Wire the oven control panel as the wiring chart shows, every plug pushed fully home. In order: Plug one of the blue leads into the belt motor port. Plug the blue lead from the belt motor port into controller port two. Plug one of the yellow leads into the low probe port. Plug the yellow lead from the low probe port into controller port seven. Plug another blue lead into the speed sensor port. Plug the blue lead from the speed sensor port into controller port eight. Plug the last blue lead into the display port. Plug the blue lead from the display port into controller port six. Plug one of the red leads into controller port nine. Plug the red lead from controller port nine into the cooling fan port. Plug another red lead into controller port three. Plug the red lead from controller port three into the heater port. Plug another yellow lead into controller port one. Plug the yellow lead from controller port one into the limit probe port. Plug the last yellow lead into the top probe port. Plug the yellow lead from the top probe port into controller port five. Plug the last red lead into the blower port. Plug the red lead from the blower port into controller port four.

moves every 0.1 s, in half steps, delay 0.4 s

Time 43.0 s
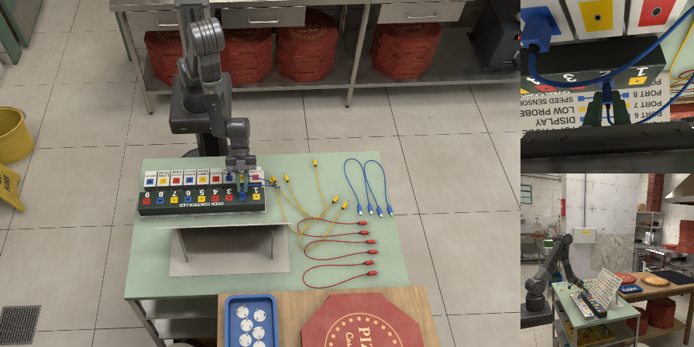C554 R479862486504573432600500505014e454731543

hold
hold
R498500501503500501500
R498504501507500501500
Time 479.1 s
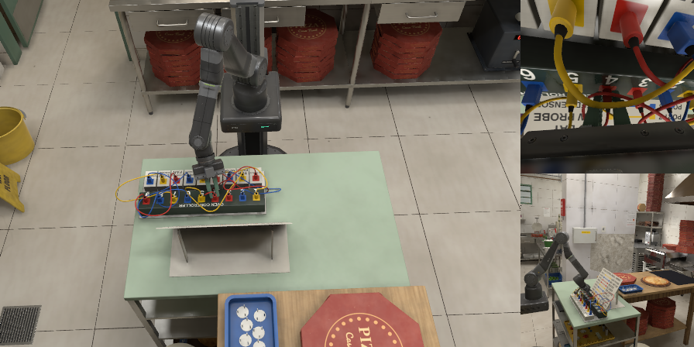C554 R453864483518580442595500530013e461730548

hold
R501500502500500500500
hold
hold
hold
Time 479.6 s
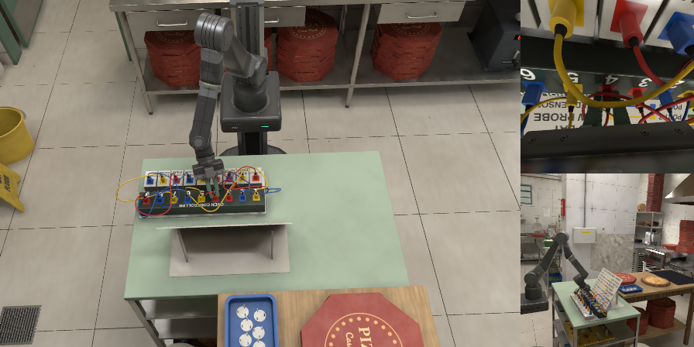C554 R453864483518580443595500530013e461730548

R500488509
R496470518
R493448529
R492432534
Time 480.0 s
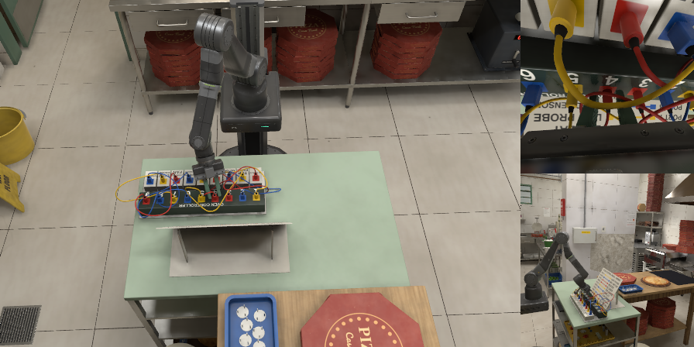C554 R453864483518580443595500530025e461730547

R492418534
R492408530
R493404525
R495406516
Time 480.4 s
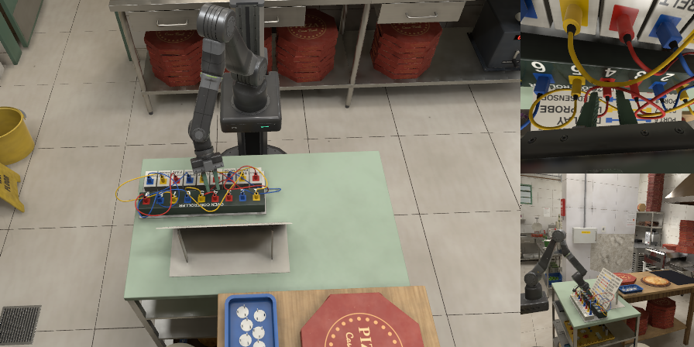C554 R452857487518580443595500530025e463726554

R499416510
R499430507
R499454503
R500480500
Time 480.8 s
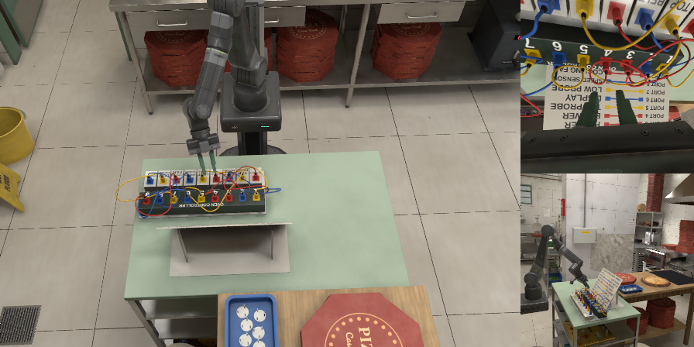C554 R450837493518580443595500530025e470716572

R502496499
hold
hold
R504478502495500503500
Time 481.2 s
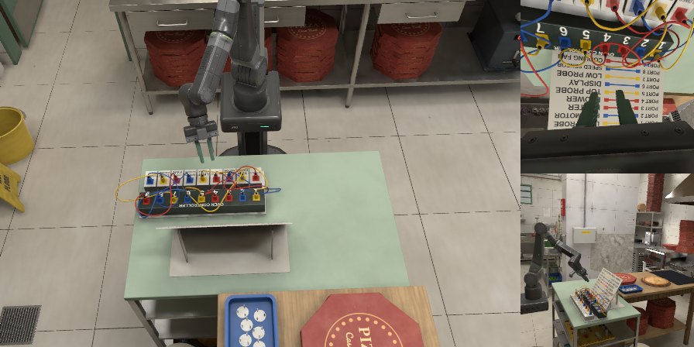C554 R450824494518580443595500530025e476712585

R507456505490498503500
R515438510487498505500
R516432512485498506500
R513426507482498505500
R503426501482498505500
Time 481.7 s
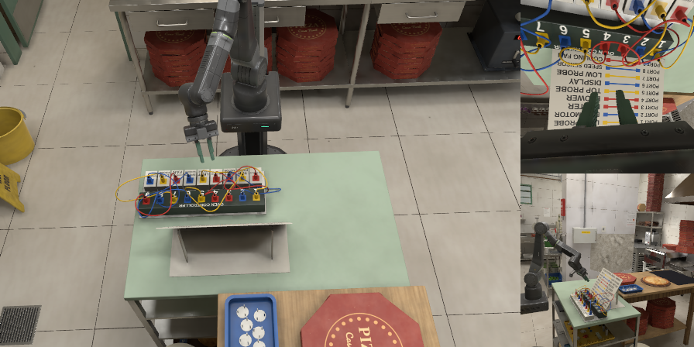C554 R450823494517579442595501530025e476712587

R490432490483500507500
R481442483487502505500
R485450486489502504500
R492458493490502503500
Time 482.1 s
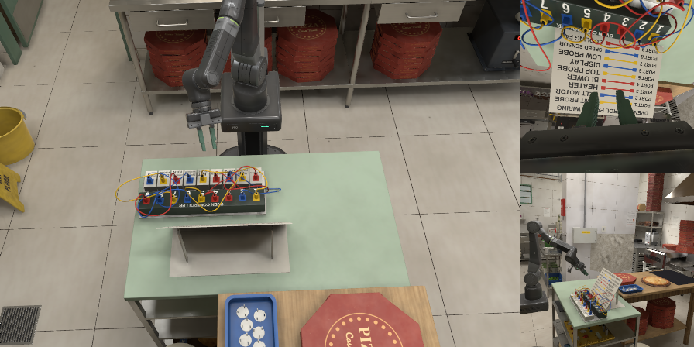C554 R453808496515573434595508531025e482710600

R496474498
hold
R502500499498500501500
hold
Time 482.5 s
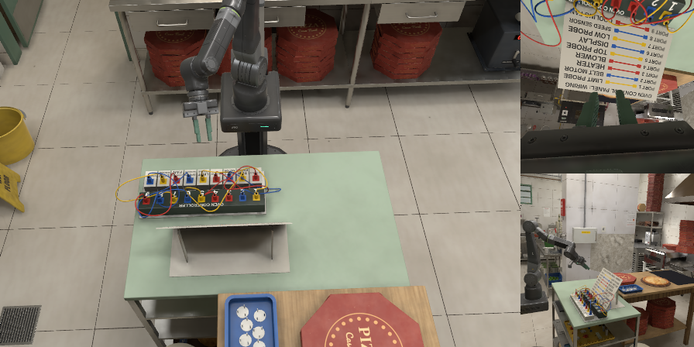C554 R450796493512567426594515529025e484710607

hold
hold
hold
R500502500
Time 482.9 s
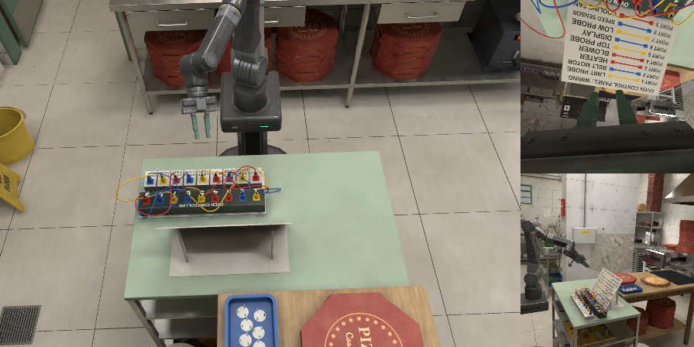C554 R449792493511565424594517528025e485710608

hold
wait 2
R519486510503500494500
R543474519507498487500
R568470526516498479500
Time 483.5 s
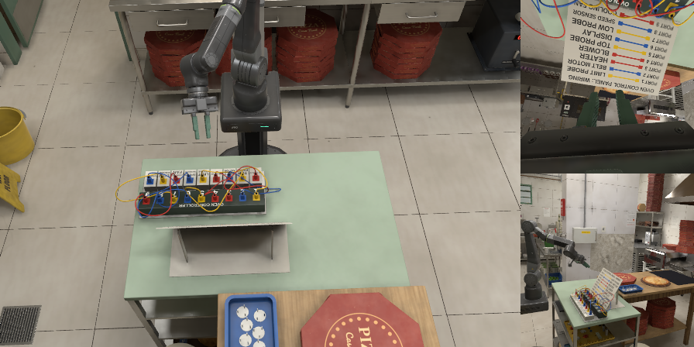C554 R449792493511564424594517528025e485710608

R584472526526500474500
R600474519537502472500
R612474510544506475500
R621478503548512480500
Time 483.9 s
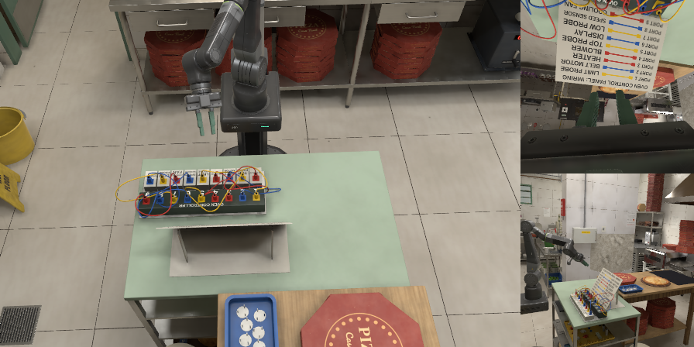C554 R457788496517567428595507529025e487710614

R624486496549518486500
R624504492548526496500
R619524488547534506500
R606554488543544515500
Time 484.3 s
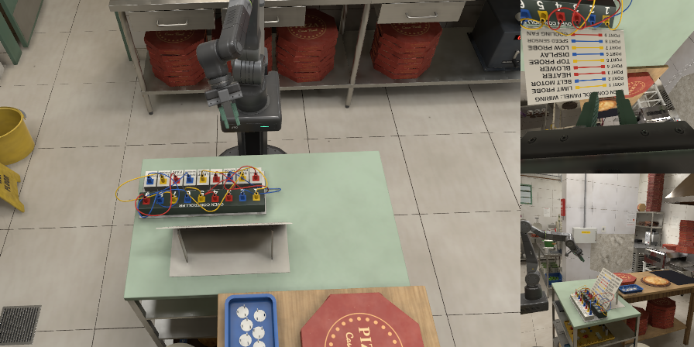C554 R477783499527580446596484524025e485711617

R586580490536552523500
R562600495527558531500
R541612500517562534500
R523620503505562536500
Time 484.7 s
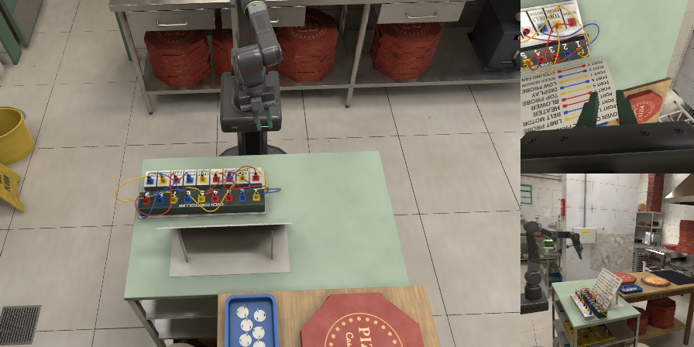C554 R503786496518594472598480496025e484710606

R511622503494560538500
R503618501484556537500
R497614499477550532500
R493606499473542525500
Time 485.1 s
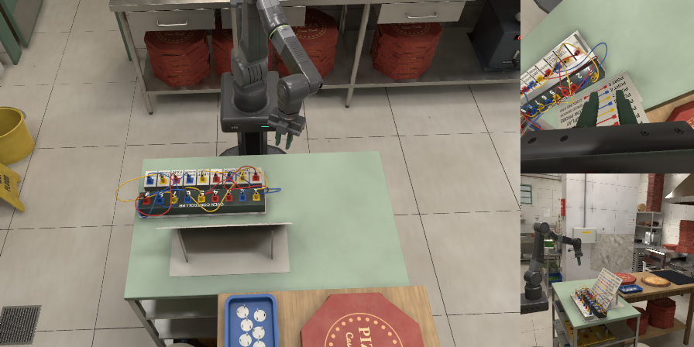C554 R515808495486598488588506452025e494713585

R491598500470536517500
R490588499473528509500
R487576498475524505500
R487564498479520500500
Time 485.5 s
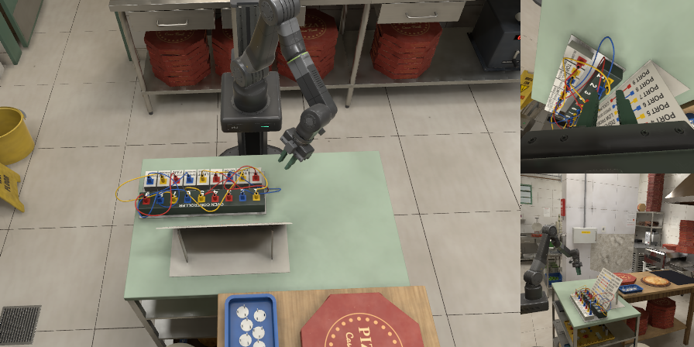C554 R515834495457589488559518421025e510720567

R487554498483516498500
R487542498490510499500
R488532500497506499500
R493516499
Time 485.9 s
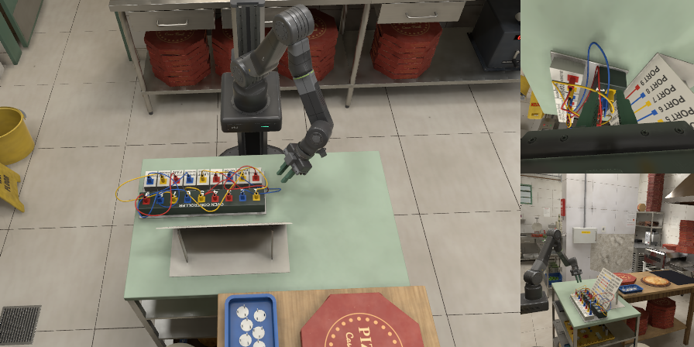C554 R513852494447583482540506408025e521730556

R497504502
hold
hold
hold
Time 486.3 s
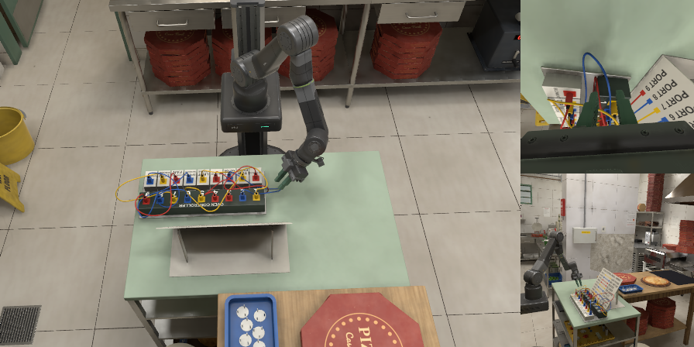C554 R511861494446582481533500406025e525735550

R498498501
R497496502
hold
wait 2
R498472501497502502500
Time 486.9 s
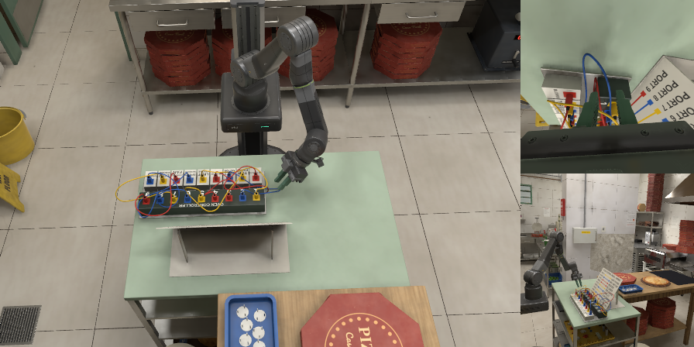C554 R511861494446582481533500406025e525735549

R498444501492502502500
R498422501489502501500
R496410500488504502500
R497396499484504500500
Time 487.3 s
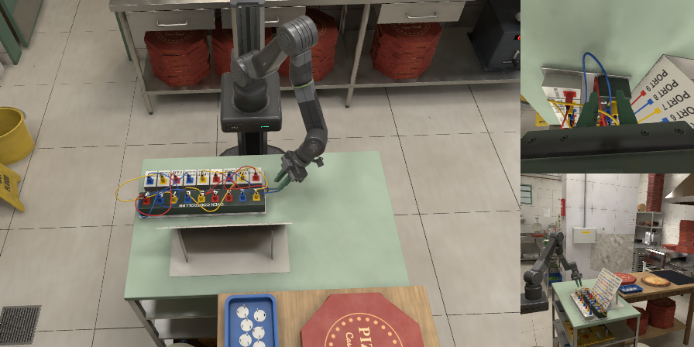C554 R511860494446582481533500406025e524735549

R499384498481504495500
R499378498477504488500
R501380497476502482500
R502388496476498477500
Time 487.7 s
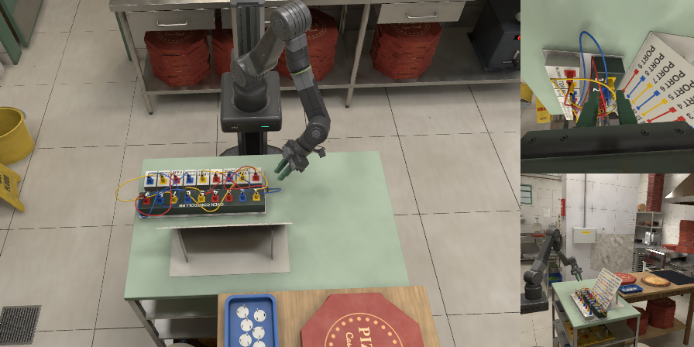C554 R511843493444579476531493405025e519727559

R504396495475494475500
R504410495475494475500
R504420495476494474500
R504434495480494477500
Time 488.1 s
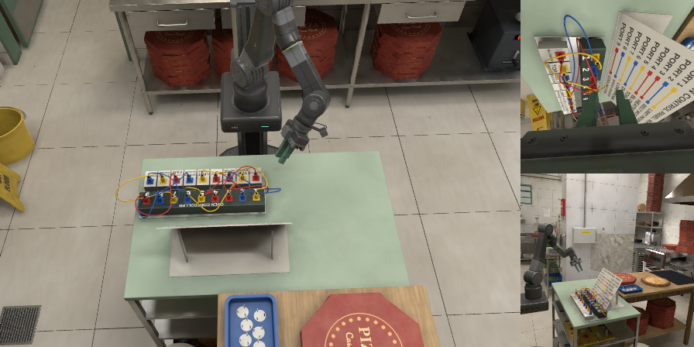C554 R512817493453580463528473408025e506717576

R502446496483494482500
R502470496
R502490499496498498500
R502500499
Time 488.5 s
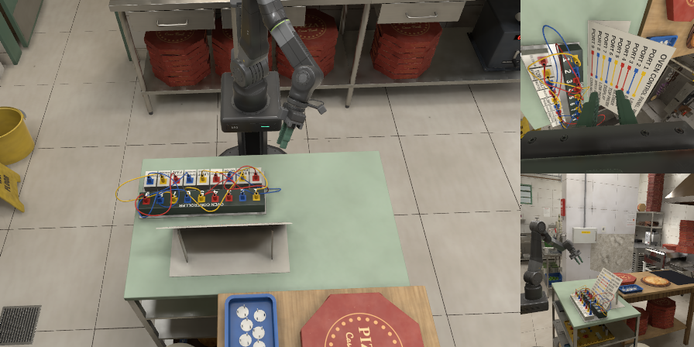C554 R513798491470579447525452416025e493711592

hold
hold
hold
R498500501
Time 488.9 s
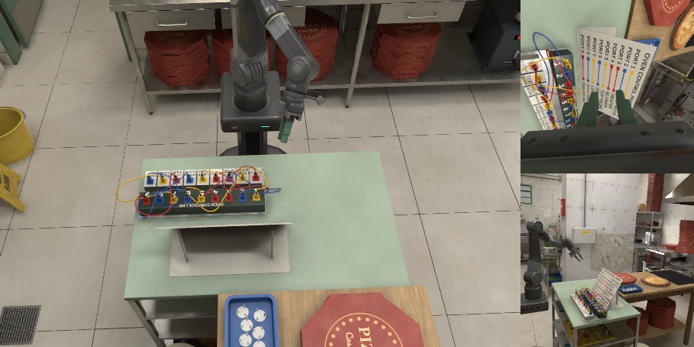C554 R513793491476577441524446419025e489710598

hold
hold
hold
hold
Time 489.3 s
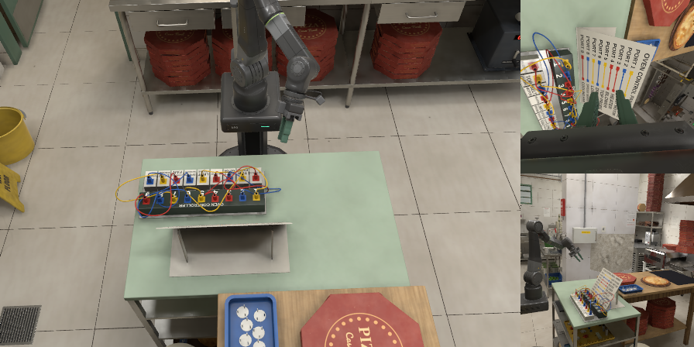C554 R513793491475577441524446419025e489710599

hold
hold
hold
hold
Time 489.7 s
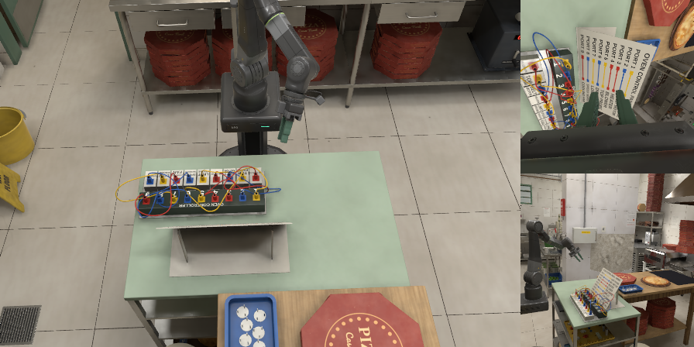C554 R513793491475577441524446419025e489710599

done
